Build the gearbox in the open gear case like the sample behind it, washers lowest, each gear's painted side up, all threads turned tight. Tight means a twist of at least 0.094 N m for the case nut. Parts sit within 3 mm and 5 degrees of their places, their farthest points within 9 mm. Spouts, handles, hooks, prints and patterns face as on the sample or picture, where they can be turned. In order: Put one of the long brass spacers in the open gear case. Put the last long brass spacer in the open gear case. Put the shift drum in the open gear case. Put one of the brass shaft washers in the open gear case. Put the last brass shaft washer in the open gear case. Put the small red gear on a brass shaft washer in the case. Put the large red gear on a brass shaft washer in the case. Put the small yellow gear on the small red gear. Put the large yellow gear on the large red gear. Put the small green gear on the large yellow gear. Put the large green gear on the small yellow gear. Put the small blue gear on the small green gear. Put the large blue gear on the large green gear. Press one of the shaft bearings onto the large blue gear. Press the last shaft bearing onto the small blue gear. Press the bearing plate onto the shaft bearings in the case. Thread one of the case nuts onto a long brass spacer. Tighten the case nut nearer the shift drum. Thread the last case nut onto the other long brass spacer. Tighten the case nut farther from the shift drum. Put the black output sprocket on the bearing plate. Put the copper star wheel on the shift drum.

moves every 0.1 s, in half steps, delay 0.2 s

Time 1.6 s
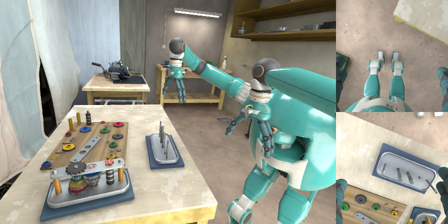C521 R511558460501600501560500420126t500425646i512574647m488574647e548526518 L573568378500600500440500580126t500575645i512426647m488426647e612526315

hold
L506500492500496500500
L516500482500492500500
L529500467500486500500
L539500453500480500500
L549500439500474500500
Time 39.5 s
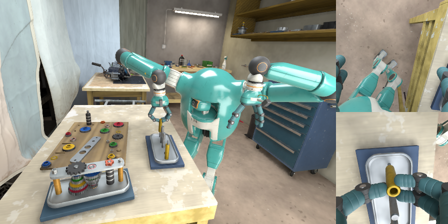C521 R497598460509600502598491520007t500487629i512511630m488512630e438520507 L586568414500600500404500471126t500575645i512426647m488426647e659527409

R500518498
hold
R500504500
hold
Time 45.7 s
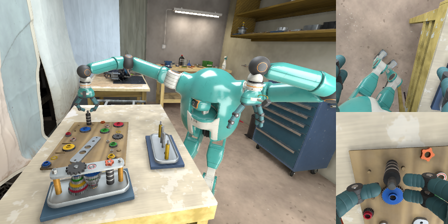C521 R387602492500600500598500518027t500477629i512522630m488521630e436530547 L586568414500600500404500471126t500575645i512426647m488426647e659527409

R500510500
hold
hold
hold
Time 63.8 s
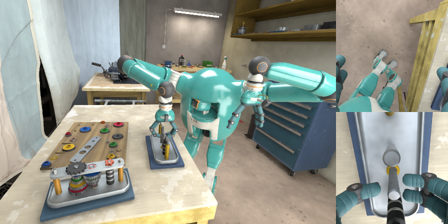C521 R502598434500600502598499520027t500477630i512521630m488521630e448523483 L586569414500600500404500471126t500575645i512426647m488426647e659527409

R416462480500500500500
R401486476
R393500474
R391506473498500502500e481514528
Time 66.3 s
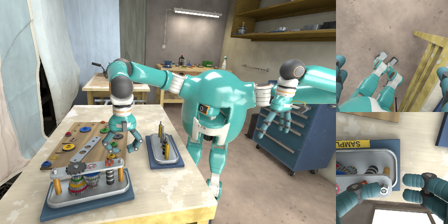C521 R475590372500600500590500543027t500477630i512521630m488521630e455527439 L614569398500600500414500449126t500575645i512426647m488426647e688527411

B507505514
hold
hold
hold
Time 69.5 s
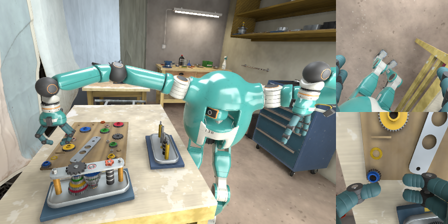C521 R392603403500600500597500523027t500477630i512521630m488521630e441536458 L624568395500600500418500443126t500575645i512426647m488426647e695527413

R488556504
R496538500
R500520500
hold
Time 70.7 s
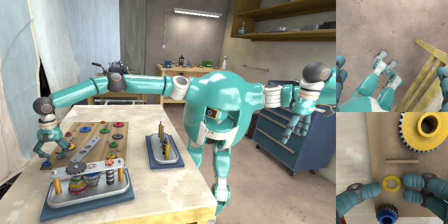C521 R386622407500600500598500522027t500477630i512521630m488521630e442545453 L624568395500600500418500443126t500575645i512426647m488426647e695527413

Ri500500501
Rt500501500
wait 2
Rt500505500i500495500m500495500
hold
R500502500t500504500i500495500m500495500
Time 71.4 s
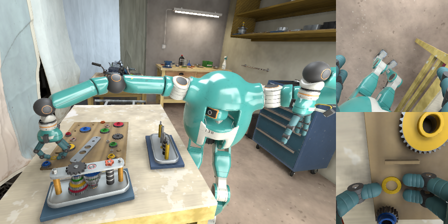C521 R386622407500600500598500522024t500479630i512520631m488520630e442546454 L624568395500600500418500443126t500575645i512426647m488426647e695527413

Rt500503500i500495500m500495500
Rt500499500i500499500m500499500
Rt500501498i500498499m500498499
Ri500498498m500498498
Rt500504498i500497499m500497499
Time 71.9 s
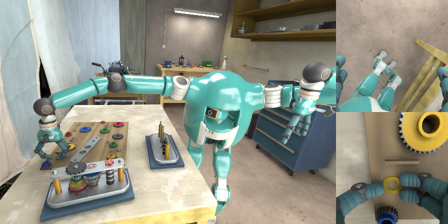C521 R386622407500600500598500522018t500481630i512516631m488516631e441546454 L624568395500600500418500443126t500575645i512426647m488426647e695527413

hold
hold
R502490500
R506476502
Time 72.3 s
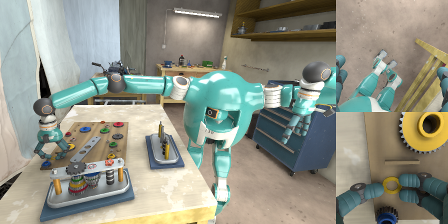C521 R386622407500600500598500522018t500481629i512516631m488516631e441546454 L624568395500600500418500443126t500575645i512426647m488426647e695527413

R522460509
R542454515
R564452521
R581456528
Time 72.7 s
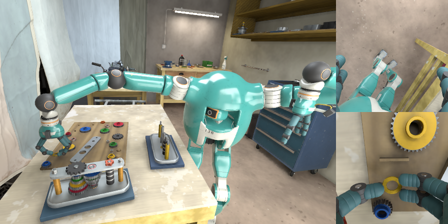C521 R391615408500600500598500522018t500481629i512516631m488516631e440538462 L624568395500600500418500443126t500575645i512426647m488426647e695527413

R591458532
R595458532
R597458534
R599458534
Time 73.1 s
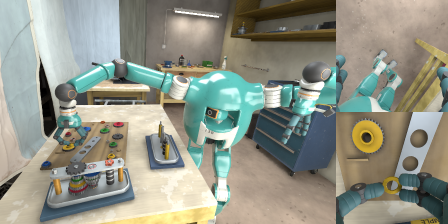C521 R409605415499600500598501522018t500481629i512516631m488516631e440529480 L624568395500600500418500443126t500575645i512426647m488426647e695527413

R599458532e511488560
R595460532
R587464530
R575468526
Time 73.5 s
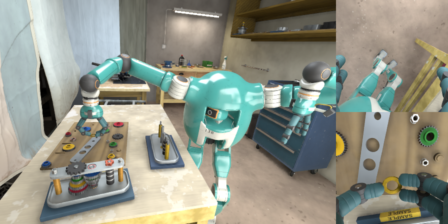C521 R430596421499600500598501522018t500481629i512516631m488516631e443525494 L624568395500600500418500443126t500575645i512426647m488426647e695527413

R558476519
R540484513
R520492506
R506496502500502500500
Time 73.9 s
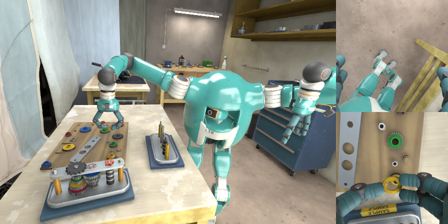C521 R443591426500600500598500522018t500481629i512516631m488517631e445524500 L624568395500600500418500443126t500575645i512426647m488426647e695527413

hold
hold
hold
B497498491
B490494475
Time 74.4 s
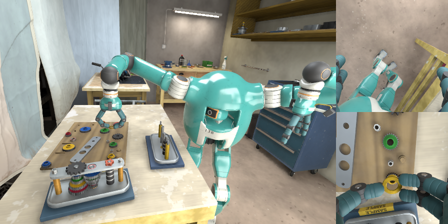C521 R444590426500600500598500521018t500481629i512516631m488516631e445524501 L624568395500600500418500443126t500575645i512426647m488426647e695527413

B482489458
B476486445
Rt500503499m500496498 B474485437
B474485437
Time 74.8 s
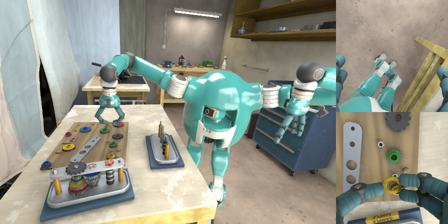C521 R434590448500600500600500510018t500481629i512516631m488516631e444524522 L610568398500600500412500452126t500575645i512426647m488426647e683527408

B477487443
B481490455
B488493472
hold
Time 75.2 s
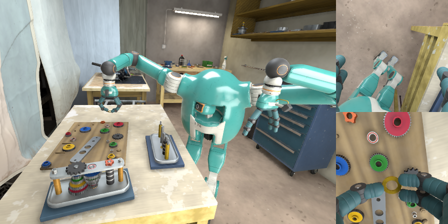C521 R425590482500600500600500494018t500481630i512516631m488516631e447524556 L592568404500600500406500466126t500575645i512426647m488426647e663527402

hold
hold
hold
hold
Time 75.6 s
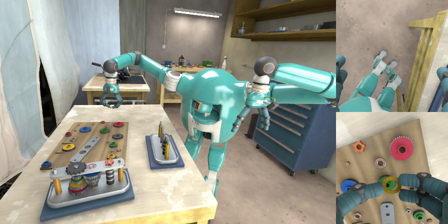C521 R425590488500600500600500491018t500481630i512516631m488516631e448524559 L588569406500600500405500469126t500575645i512426647m488426647e661527402

hold
hold
R510500494
R522500489500498500500
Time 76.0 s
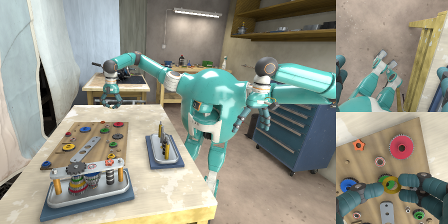C521 R425590488500600500600500491018t500481630i512516631m488516631e448524559 L588568406500600500405500469126t500575645i512426647m488426647e661527402

R536500479500496500500
R551500471500494500500
R569500462500492500500
R581500456500490500500
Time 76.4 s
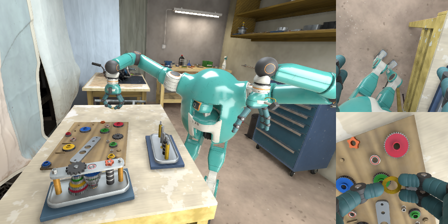C521 R430590485500600500600500493018t500481630i512516631m488516631e447524557 L588568406500600500405500469126t500575645i512426647m488426647e661527402

R589500452500490498500
R591502450500490498500
R591502448500490500500
R591500450500490500500
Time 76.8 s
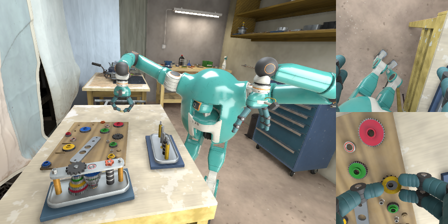C521 R448590475500600500600500500018t500481630i512516631m488516631e441525548 L588568406500600500405500469126t500575645i512426647m488426647e661527402

R591500450498490498500
R591500450498490498500
R591500448500490498500e483508390
R593500448500490498500
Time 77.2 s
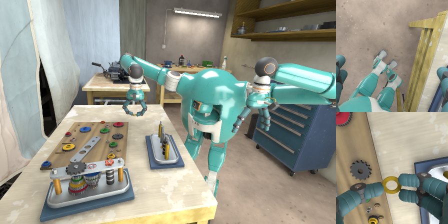C521 R467591464500600500600500508018t500481630i512516631m488516631e435528529 L588568406500600500405500469126t500575645i512426647m488426647e661527402

R591500450500490500500
R589502454500490500500
R579500458500492498500
R567500462500494498500
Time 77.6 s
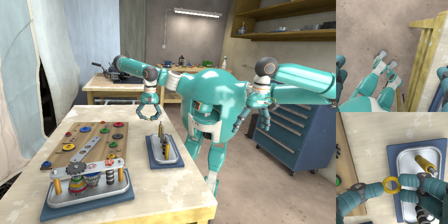C521 R489591452499600500599501516018t500481630i512516631m488516631e434529503 L588568406500600500405500469126t500575645i512426647m488426647e661527402

R549500473498494500500
R532500483e515498460
R516500490500498498500e508496482
Re502498496
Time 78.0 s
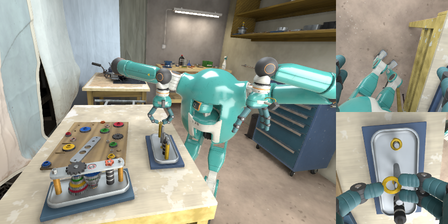C521 R500591446499600500598501520018t500481630i512516631m488516631e438530488 L588568406500600500405500469126t500575645i512426647m488426647e661526402

hold
hold
R498506502502500502500
R498510502502500504500
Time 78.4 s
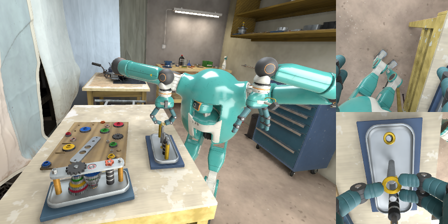C521 R501591445500600500598500520018t500481630i512516631m488516631e439530487 L588568406500600500405500469126t500575645i512426647m488426647e661527402

R498516500502500504500
R500520500
R500524500
R500526500
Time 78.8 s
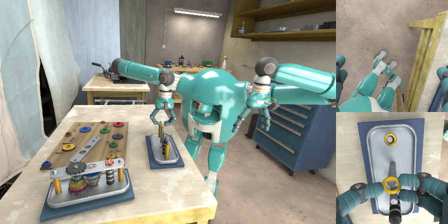C521 R501593446498600502598502520018t500481630i512516631m488516631e439531485 L588568406500600500405500469126t500575645i512426647m488426647e661527402

R500536500m500498500
R500546500
R500554500
R500556500m500498499
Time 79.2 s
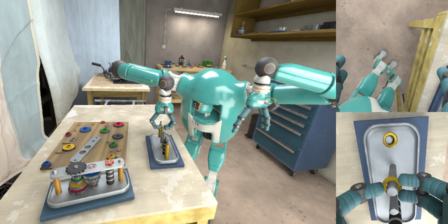C521 R501600446498600502598502520017t500481630i512516631m488515631e439536484 L588568406500600500405500469126t500575645i512426647m488426647e661527402

R500550500
R500542500e498518496
R500530500i500497499e498510498
R500520500e500508498
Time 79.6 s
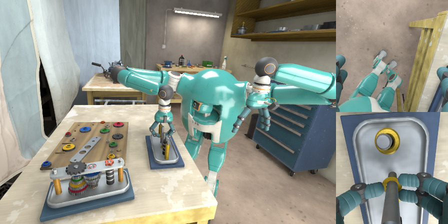C521 R501611446498600502598502520017t500481630i512516631m488515631e439541483 L588568406500600500405500469126t500575645i512426647m488426647e661527402

R500510500
hold
hold
hold
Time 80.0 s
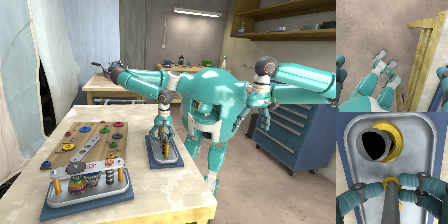C521 R501615446498600501598502520017t500481630i512516631m488515631e439542482 L588568406500600500405500469126t500575645i512426647m488426647e661526402

hold
Rt500501500i500499500m500499500
Rt500499500i500501500m500501500
Rt500498500i500502500m500502500
Rt500496500i500504500m500504500
Rt500493500i500508500m500508500
Rt500495500
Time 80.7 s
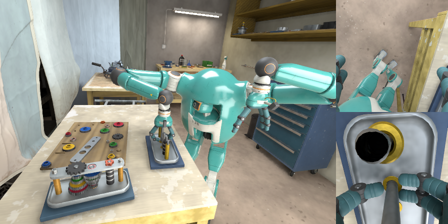C521 R501615446498600501598502520021t500479630i512518631m488517631e439542482 L588568406500600500405500469126t500575645i512426647m488426647e661526402

hold
hold
hold
R500498500t500501500
